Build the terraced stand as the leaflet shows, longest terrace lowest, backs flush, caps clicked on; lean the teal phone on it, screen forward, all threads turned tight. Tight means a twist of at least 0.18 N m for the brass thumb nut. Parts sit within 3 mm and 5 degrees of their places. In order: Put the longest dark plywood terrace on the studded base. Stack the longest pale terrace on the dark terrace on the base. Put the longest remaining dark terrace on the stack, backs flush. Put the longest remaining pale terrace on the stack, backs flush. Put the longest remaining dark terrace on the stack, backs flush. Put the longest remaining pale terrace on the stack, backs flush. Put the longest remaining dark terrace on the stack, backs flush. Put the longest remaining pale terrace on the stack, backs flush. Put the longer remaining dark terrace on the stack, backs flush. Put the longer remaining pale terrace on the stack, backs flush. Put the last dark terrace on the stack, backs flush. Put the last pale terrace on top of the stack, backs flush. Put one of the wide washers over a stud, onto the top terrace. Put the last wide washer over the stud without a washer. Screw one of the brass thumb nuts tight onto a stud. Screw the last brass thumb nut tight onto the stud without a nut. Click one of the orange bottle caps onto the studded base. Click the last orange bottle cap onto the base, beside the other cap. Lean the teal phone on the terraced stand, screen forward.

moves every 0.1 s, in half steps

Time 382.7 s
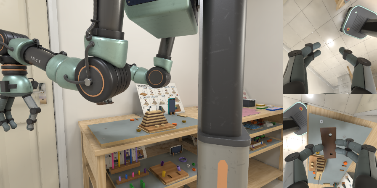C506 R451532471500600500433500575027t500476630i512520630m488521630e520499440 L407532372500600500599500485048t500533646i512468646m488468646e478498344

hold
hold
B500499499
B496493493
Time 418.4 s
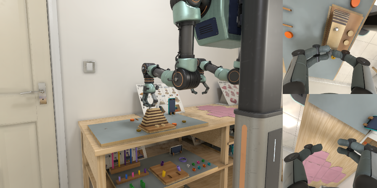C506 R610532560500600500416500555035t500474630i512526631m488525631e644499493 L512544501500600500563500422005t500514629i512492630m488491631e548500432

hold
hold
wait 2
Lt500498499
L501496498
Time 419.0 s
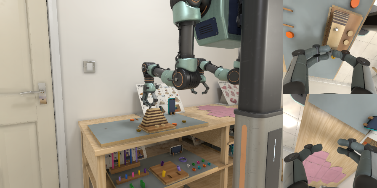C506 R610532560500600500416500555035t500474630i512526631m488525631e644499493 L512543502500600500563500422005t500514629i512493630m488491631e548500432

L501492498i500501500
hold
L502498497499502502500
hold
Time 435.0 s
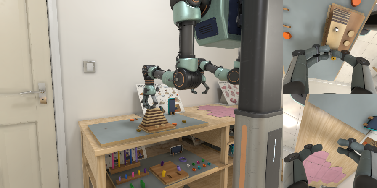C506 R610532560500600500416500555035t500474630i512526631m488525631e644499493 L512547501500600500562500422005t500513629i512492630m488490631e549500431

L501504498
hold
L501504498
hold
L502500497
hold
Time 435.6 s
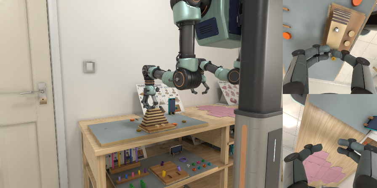C506 R610532560500600500416500555035t500474630i512526631m488525631e644499493 L512547501499600500562500422005t500513629i512492630m488490631e549500431

L499500497
L499496497
hold
hold
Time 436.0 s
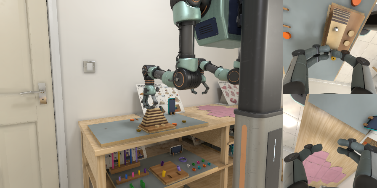C506 R610532560500600500416500555035t500474630i512526631m488525631e644499493 L512547501500600500562500422005t500513629i512492630m488490631e549500431

L499496502
hold
L498500499
L499502497
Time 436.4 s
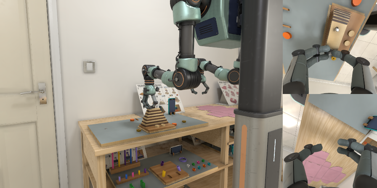C506 R610532560500600500416500555035t500474630i512526631m488525631e644499493 L512547501500600500562500422005t500513629i512492630m488491631e549500432

L501502498
L500504500
hold
L501504498
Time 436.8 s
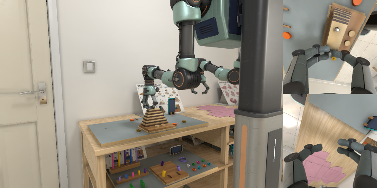C506 R610532560500600500416500555035t500474630i512526631m488525631e644499493 L512547501499600500562500422005t500513629i512493630m488491631e549500432

L499502497
L501500498
L500500500
L500498500
L503496499
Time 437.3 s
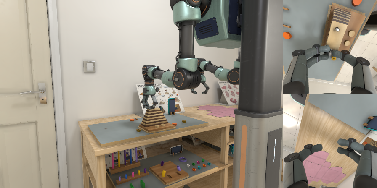C506 R610532560500600500416500555035t500474630i512526631m488525631e644499493 L512547501500600500562500422005t500513629i512493630m488491631e549500432

L503498499
L502500501
L500502500
L500502500
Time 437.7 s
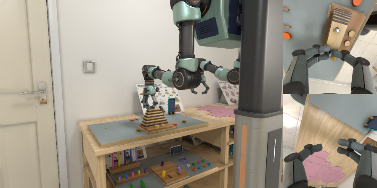C506 R610532560500600500416500555035t500474630i512526631m488525631e644499493 L512547502499600500562500422005t500513629i512493630m488491631e549500432

L501504498
hold
hold
L501504498
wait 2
L504500498
hold
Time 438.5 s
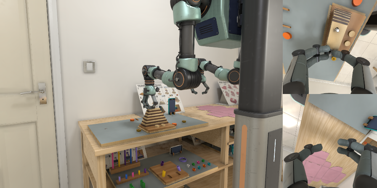C506 R610532560500600500416500555035t500474630i512526631m488525631e644499493 L512547502499600500562501422005t500513629i512493630m488491631e549500432

L503500499
L504496498
hold
L504498498
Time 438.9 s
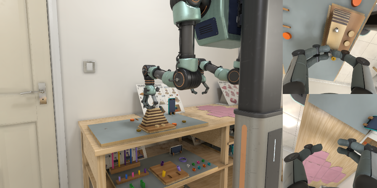C506 R610532560500600500416500555035t500474630i512526631m488525631e644499493 L512547501499600500562500422005t500513629i512492630m488490631e550500432

hold
hold
Li500501499
Lt500500499i500498500m500500499
Lt500503500i500494500m500495499
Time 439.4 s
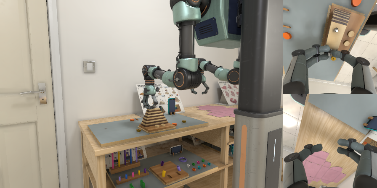C506 R610532560500600500416500555035t500474630i512526631m488525631e644499493 L513547501500600500562500422005t500513629i512491630m488490631e550500432

Lt500504500i500492500m500494499
Lm500494500
hold
Lm500499500
hold
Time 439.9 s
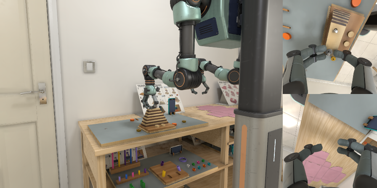C506 R610532560500600500416500555035t500474630i512526631m488525631e644499493 L513547501500600500562500422016t500517629i512484630m488484630e550500432

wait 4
L498500499
hold
hold
hold
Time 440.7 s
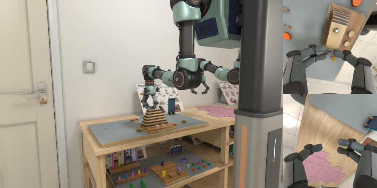C506 R610532560500600500416500555035t500474630i512526631m488525631e644499493 L513547502500600500562500422016t500517629i512484630m488484630e549500432

L494480498500498500500
L481466497500496500500t500504500i500496500m500496500
L447482494500494500500t500505500i500495500m500495500
L414510489500490500500
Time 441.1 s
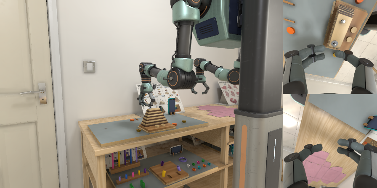C506 R611532560500600500416500555035t500474630i512526631m488525631e644499493 L505544501499600500565500424023t500521629i512481630m488480630e543500431

L396528487501488498500
L393534488501486498500
L398534488500486500500
L398536488502488501500
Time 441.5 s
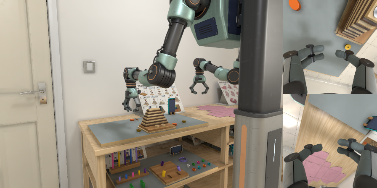C506 R610532560500600500416500555035t500474630i512526631m488525631e644499493 L482551499500600499572499431026t500522629i512479630m488479630e521496428

L399536489502488501500
L399534489502488501500
L398534491502488501500
L399536489502488501500
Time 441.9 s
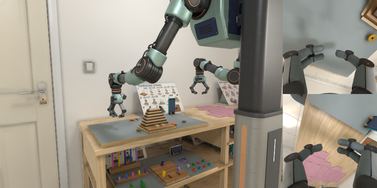C506 R610532560500600500416500555035t500474630i512526631m488525631e644499493 L460559497501600500578500438026t500522629i512479630m488479630e508490432

L407540489500488500500
L420540491499488502500
L449538493501490503500
L479534496501494503500
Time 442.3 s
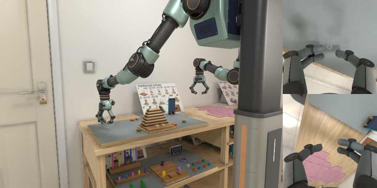C506 R610532560500600500416500555035t500474630i512526631m488525631e644499492 L445568495501600500583499444026t500522629i512479630m488479630e500484442

L497520498
hold
hold
hold
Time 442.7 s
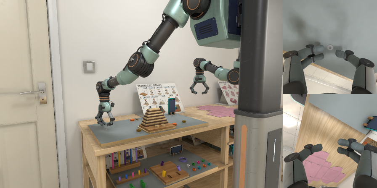C506 R610532560500600500416500555035t500474630i512526631m488525631e644499492 L445570495500600500583500445026t500522629i512479630m488479630e499483444

L503498499500498500500
hold
L503500499
L503504499
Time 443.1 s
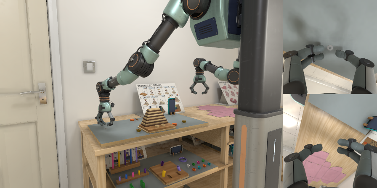C506 R610532560500600500416500555035t500474630i512526631m488525631e644499492 L445570495500600500584500445026t500522629i512479630m488479630e499483444

L503508499
L501508498
L502510497
L503508499
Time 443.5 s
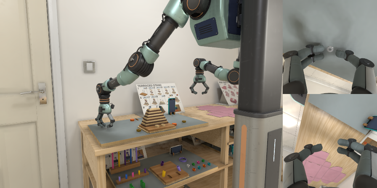C506 R610532560500600500416500555035t500474630i512526631m488525631e644499492 L445573495500600500584500445026t500522629i512479630m488479630e499483446

L503508499
L501508498
L501508498
L503508499
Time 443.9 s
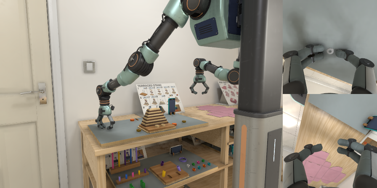C506 R610532560500600500416500555035t500474630i512526631m488525631e644499492 L445575495500600500584500445026t500522629i512479630m488479630e499482448

L503508499
L503496499m500500501
L504496498t500500501i500499501
hold
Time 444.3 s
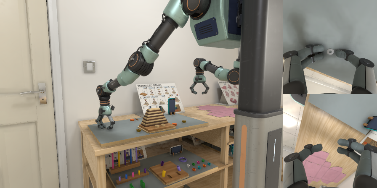C506 R610532560500600500416500555035t500474630i512526631m488525631e644499492 L445575496500600500584500445026t500522629i512479630m488479630e499482448

hold
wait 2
Lt500497500i500502500m500502500
Lt500495500i500505500m500505500
hold
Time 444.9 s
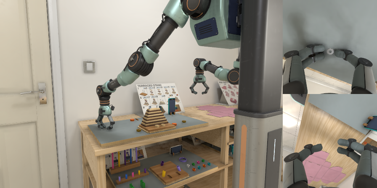C506 R610532560500600500416500555035t500474630i512526631m488525631e644499492 L445575495500600500584500445020t500519630i512482631m488482631e499482448

Lt500496500i500505500m500505500
Li500505500m500505500
L501500498t500497500i500505500m500505500
Lt500497500i500505500m500505500
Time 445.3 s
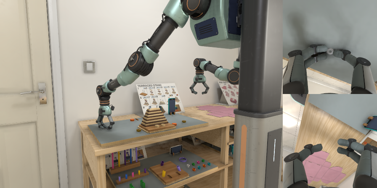C506 R610532560500600500416500555035t500474630i512526631m488525631e644499492 L445575495500600500584500445011t500515630i512487631m488487630e499482448

Lt500497500i500505500m500505500
L504498498t500496500i500505500m500505500
Lt500499500i500505500m500505500
L503500499t500499499i500501499m500501499
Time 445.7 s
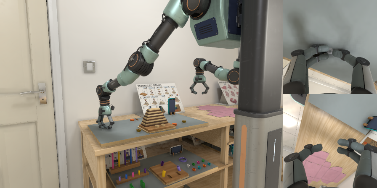C506 R610532560500600500416500555035t500474630i512526631m488525631e644499492 L445575495500600500584500445007t500515630i512490632m488490632e499482448

Lt500497497i500502497m500502497
L504500498i500502498m500501498
hold
Lm500502499
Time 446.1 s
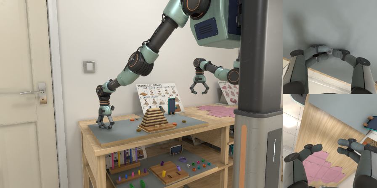C506 R610532560500600500416500555035t500474630i512526631m488525631e644499492 L445575495500600500584500445008t500514629i512490630m488490630e499482448

hold
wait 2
L503484499
L506468499500502500500
L514446497502510501500
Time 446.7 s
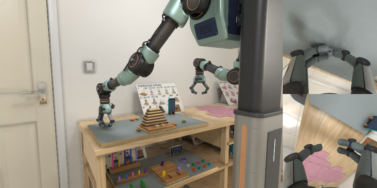C506 R610532560500600500416500555035t500474630i512526631m488525631e644499492 L446571495500600500583500444008t500514629i512490631m488490630e500483445

L527432496502518501500
L540422493500520500500
L549414494500520500500
L557416494498520499500
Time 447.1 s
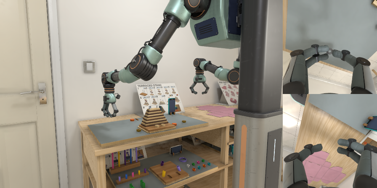C506 R610532560500600500416500555035t500474630i512526631m488525631e644499492 L454555494499600501574501433008t500514629i512490631m488490630e502487432

L558416495498520499500
L557416494500520500500
L555418493500520500500
L549428494498520499500
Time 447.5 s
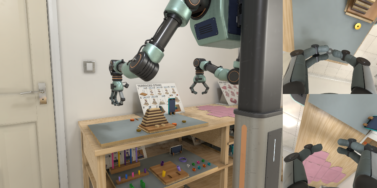C506 R610532560500600500416500555035t500474630i512526631m488525631e644499493 L466538493499600500563501422007t500514629i512490631m488490630e502487423

L539444495499520497500
L521468497
L508488498
hold
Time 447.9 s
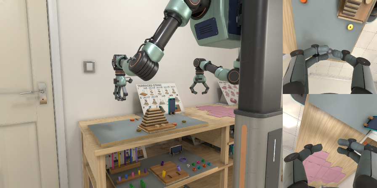C506 R610532560500600500416500555035t500474630i512526631m488525631e644499493 L470532493500600500558500418008t500514629i512490631m488490630e502486420

hold
B500499500
B496493497
B490482491
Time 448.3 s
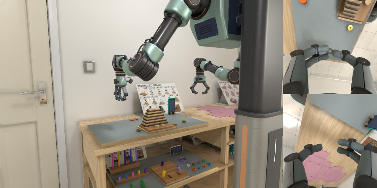C506 R612532560501600500417501555035t500474630i512526631m488525631e645499492 L471533493501600500557500418008t500514629i512490631m488490630e503486421

B483469485
B477457480
B473451477
B471448475
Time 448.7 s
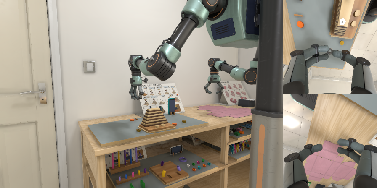C506 R642532558500600500420500560035t500474630i512526631m488525631e667499490 L497532501500600500552500415008t500514629i512490631m488490630e521487426

B472449475
B475455478
B479462482
B486474487
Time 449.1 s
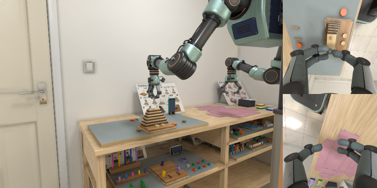C506 R670532555500600500424500565035t500474630i512526631m488525631e692499485 L522532506500600500547500412008t500514629i512490631m488490630e542487431

B493487493
hold
hold
hold
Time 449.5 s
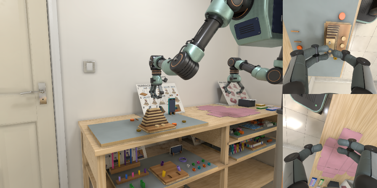C506 R672532555500600500424500566035t500474630i512526631m488525631e696499484 L523532507500600500546500411008t500514629i512490631m488490630e546486432

hold
hold
hold
hold
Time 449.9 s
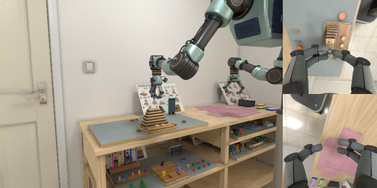C506 R672532555500600500424500566035t500474630i512526631m488525631e696499483 L524532507500600500546500411008t500514629i512490631m488490630e546486431

hold
hold
hold
L503506499t500498499i500503498
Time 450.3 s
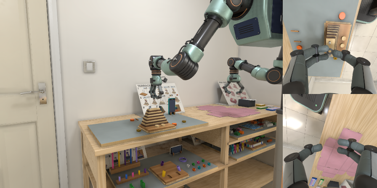C506 R672532555500600500424500566035t500474630i512526631m488525631e696499483 L523532507500600500546500411008t500514629i512490631m488490630e546486431

L504516500
L504528500500502500500
L504536502
L502532501
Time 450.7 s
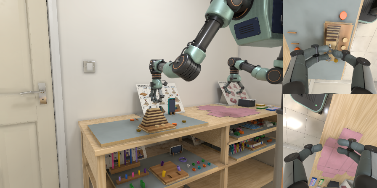C506 R672532555500600500424500566035t500474630i512526631m488525631e696499483 L524539507500600500545500411008t500514630i512490630m488490630e549488432

L503522499
L502512496
hold
hold
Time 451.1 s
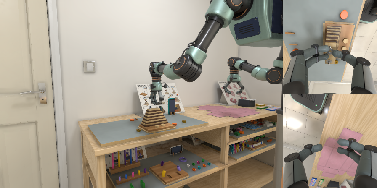C506 R672532555500600500424500566035t500474630i512526631m488525631e696499483 L524542507500600500545500411008t500514630i512490630m488490630e550489432

hold
hold
hold
L502496501
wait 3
L504500497
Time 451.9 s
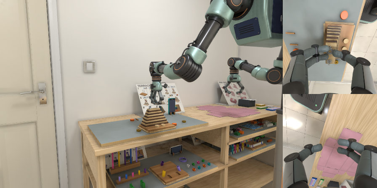C506 R672532555500600500424500566035t500474630i512526631m488525631e696499483 L524541508500600500545500411008t500514630i512490630m488490630e550489432

L504502497
L503504499499502502500
L503508499
L503508499500500500500
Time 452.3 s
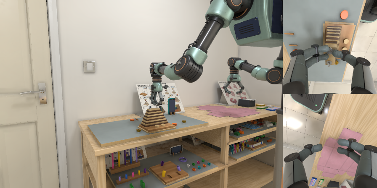C506 R672532555500600500424500566035t500474630i512526631m488525631e696499483 L524543508500600500545500410008t500514630i512490630m488490630e551490433

L501508498
L501508498
L501510498t500498499i500501500m500502500
L501508498i500500501
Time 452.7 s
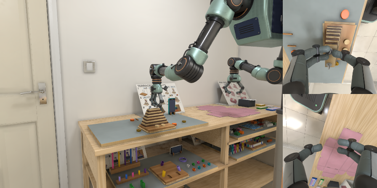C506 R672532555500600500424500566035t500474630i512526631m488525631e696499483 L524545507500600500545500411005t500513629i512492629m488491630e552490433

L503508499
L503506499
hold
Li500501500
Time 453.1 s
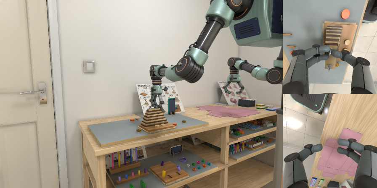C506 R672532555500600500424500566035t500474630i512526631m488525631e696499483 L524547508500600500545500411005t500513629i512492630m488491630e552490433

hold
hold
Lt500499500
Lt500501500i500499500m500501500
